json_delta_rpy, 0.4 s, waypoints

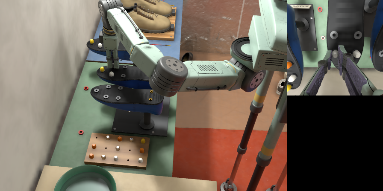R 718 -72 957, 1 0 -100, -2 100 0, 14. Base. Camera 467 1027 1869, 9 -71 -70, -99 -12 0

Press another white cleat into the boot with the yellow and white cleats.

{"arm": {"position": {"x": 0.9, "y": 0.1, "z": -17.7}, "rotation": {"roll": 0.1, "pitch": 0.5, "yaw": -0.8}, "grip": 0.00}, "base": {"forward": 0.4, "left": 0.1, "turn_left": 0.0}}
